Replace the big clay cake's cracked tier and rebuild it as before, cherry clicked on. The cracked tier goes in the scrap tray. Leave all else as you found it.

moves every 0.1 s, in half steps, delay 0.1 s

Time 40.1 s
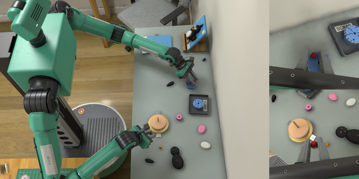C559 R488848387550575543565500424017e382827318 L550873475558572461445500417025e437834543

L481470507
L468476511501500502540e485506514
L452482516502500504540
L442488517502500504540
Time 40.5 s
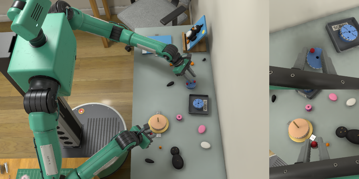C559 R488848387550575543565500424017e382826318 L545867477557572462445500417043e435834547

L449494514502500504526
L465496510
L483496506
hold
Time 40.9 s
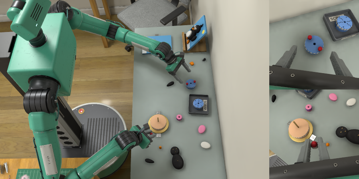C559 R488848387550575543565500424017e382826318 L535866480556574463445500417080e429836552

hold
hold
L503506496
L511518490
L523530484
